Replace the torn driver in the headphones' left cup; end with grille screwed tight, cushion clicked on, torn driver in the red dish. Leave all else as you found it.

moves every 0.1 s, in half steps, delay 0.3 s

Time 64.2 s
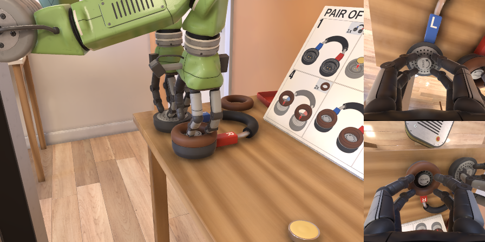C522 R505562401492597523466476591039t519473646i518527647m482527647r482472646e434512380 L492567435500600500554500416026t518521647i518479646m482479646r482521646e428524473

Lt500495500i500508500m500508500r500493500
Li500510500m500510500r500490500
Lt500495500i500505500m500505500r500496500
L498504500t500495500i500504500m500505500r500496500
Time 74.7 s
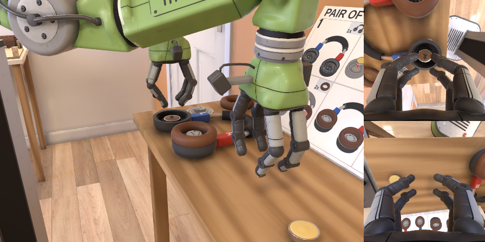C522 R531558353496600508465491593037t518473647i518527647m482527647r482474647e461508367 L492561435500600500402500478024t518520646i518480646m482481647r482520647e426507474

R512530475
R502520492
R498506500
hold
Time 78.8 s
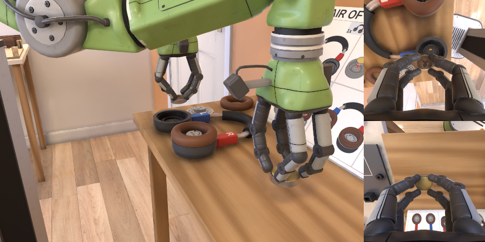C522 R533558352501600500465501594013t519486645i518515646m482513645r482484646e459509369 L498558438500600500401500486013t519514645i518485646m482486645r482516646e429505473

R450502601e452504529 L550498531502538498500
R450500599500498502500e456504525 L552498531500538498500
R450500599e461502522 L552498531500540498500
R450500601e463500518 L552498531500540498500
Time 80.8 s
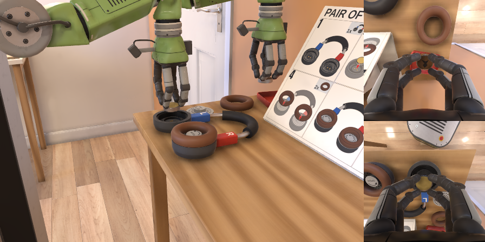C522 R492562435500600500464500593013t519486645i518515646m482513645r482484646e432513388 L557558472499600499472501596013t519514645i518485645m482486645r482516646e480499475

L500508500
hold
hold
hold
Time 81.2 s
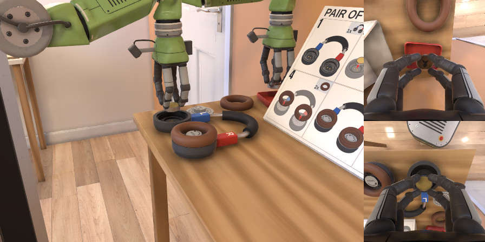C522 R492562435500600500464500593013t519486645i518515646m482513645r482484646e431513388 L563563476500600500478500598013t519514645i518485645m482486645r482516646e486497476

hold
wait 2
L496496498
hold
hold
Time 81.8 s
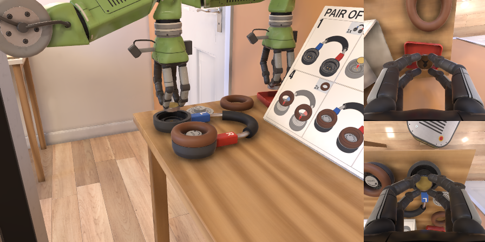C522 R492562435500600500464500593013t519486645i518515646m482513645r482484646e431513388 L563563476500600500478500598013t519514645i518485645m482486645r482516646e486497476

hold
R498518500 L498510496
R498534500 L500522494
R498536500 L500534496
R500528500 L498538498
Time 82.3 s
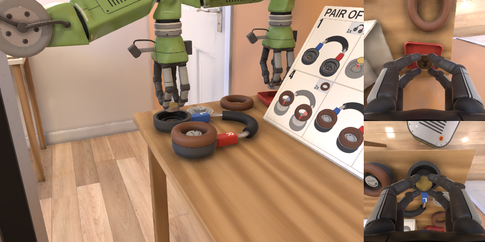C522 R492562435500600500464500593013t519486645i518515646m482513645r482484646e431513388 L563563475500600500478500598013t519514645i518485645m482486645r482516646e486497476

R498522500 L498532500
R498518500 L498522500m500508497
R498510498t500503499i500493497m500495498r500508497 L498510500t499499499i500505498m500503498r500493497
R496508498t500498500i500500499m500501500r500501499 Lt499506501i500496500m500495501r500502500
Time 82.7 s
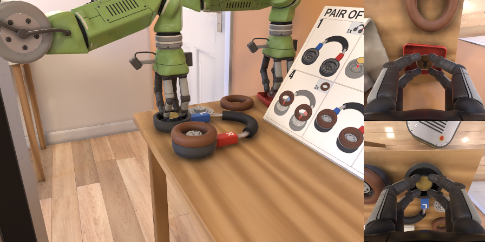C522 R492569435500600500464500593013t519486645i518515646m482513645r482484646e431515388 L564570475500600500478500598013t519514645i518485645m482486645r482516646e487498476

Rt500495501i500504500m500506501r500496500 Lt499510501i500491501m500489501r500508500
Rt499494502i500505501m500507502r500495501 Lt500510502i500490502m500489502r500510501
Rt499494503i500506502m500507502 Li500493501r500507501
Rt499495502m500505501r500496502
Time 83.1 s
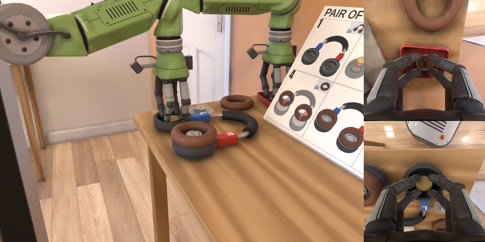C522 R492571435500600500464500593014t519486645i518515646m482514645r482484646e431516388 L564573475500600500478500598015t518515645i518485645m482486645r482516646e487498476

Ri500504501m500505501
Ri500505501m500505501
Rm500506501r500496501
hold
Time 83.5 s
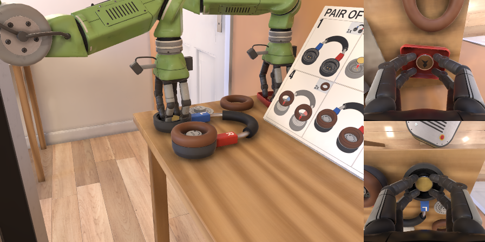C522 R492571435500600500464500593022t518480647i518518646m482517646r482481646e431516388 L564573475500600500478500598034t518525647i518475647m482475647r482525647e487498476

Rt501497500m500507501r500495501
Ri500506502m500507502
R496502498t501494500i500509502m500510502r500492501 Lt500502500i500498500m500498500r500503500
R496492498t500491501i500511502m500512502r500489502 L496486500t500504500i500496500m500496500r500504500
R496478498m500512502 L496472500
R498456500t500486501i500516501m500518501r500484501 L496452498e498496500
R500440494t501485501i500518501m500520501r500482501e508484504 L492440498500498500500t500496500i500503500m500503500r500496500e496498500
R510438469508500502500t500497500i500504500m500504500r500496500 L478442495500484500500t500494500i500505500m500505500r500495500
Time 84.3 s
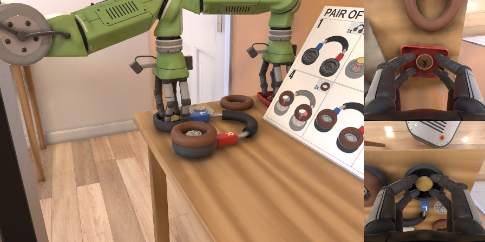C522 R492570435500600500464500593024t518480646i518520646m482519646r482481646e431516388 L564572475500600500478500598039t518528647i518473647m482473647r482527647e487498476

R520446439516500507500t500504500i500496499m500495500r500504499 L461454490500470502500t500494500i500505500m500505500r500495500
R529468414517500509500i500494499 L447472485500464502500t500496500i500505500m500505500r500496500
R534490402518500507500t500503500m500495500 L439488482500462500500t500496499i500505499m500505499r500495499
R536500400518500507500i500498500r500502500 L435498482500462502500t500499500i500502500m500502500r500498500
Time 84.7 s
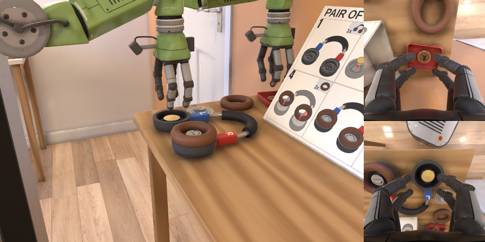C522 R494557429498600506464493593048t519469647i518532647m482533647r482468647e431512386 L559559474501600500467500595032t518523647i518476647m482475647r482524647e482500475

R534500406518500507500t500501500 L435500482498462502500m500501500
R527500425514500505500 L435502482498460502500
R517500449508500502500 L435502484500460502500
R508498474 L435500484500462502500
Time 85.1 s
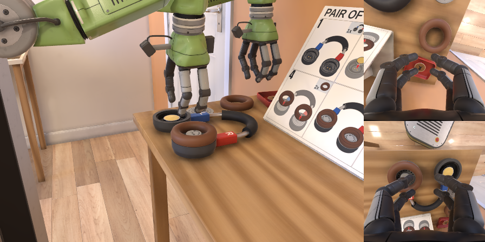C522 R501556411493598519464480591041t519471647i518529647m482528647r482472646e432511382 L548558470501600500446500584026t518521647i518479646m482479646r482521646e472504474

L433500482500462502500
L433500484500460502500
R498500502 L435502484500460502500
L435502482500462502500e446508501
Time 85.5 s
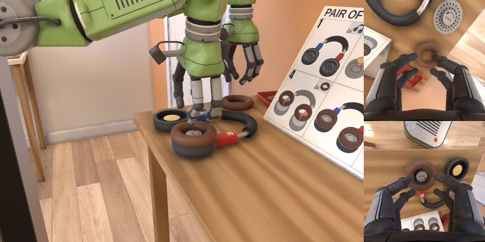C522 R505556401490596525465474590040t519472647i518528647m482528647r482472646e435510380 L535558466501600500424501565027t518521647i518479647m482479646r482521647e460507474

L435502482500462502500e444510503
L435506482498466500500
L437516484500472500500
L455528489500482502500
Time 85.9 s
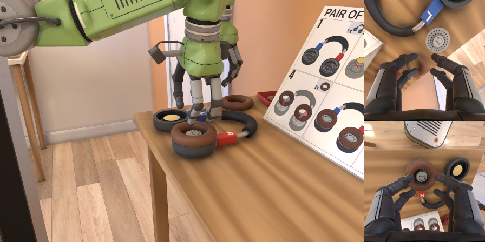C522 R505556402491597524465474590040t519472647i518528647m482528647r482472646e435510380 L521558463501600500409500541027t518521647i518479647m482479646r482521647e447509473

L476534495500490502500
L492524500500474502500
L498508500498450500500
L498500500498438500500
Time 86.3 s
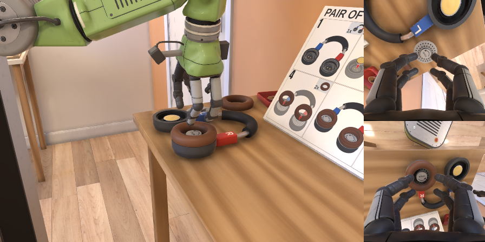C522 R504556402491597524465474590040t519472647i518528647m482528647r482472646e435510380 L510562460501600500403501524026t518521647i518479647m482479646r482521647e435511474

L498498500500442500500
L498498500500464500500
hold
hold
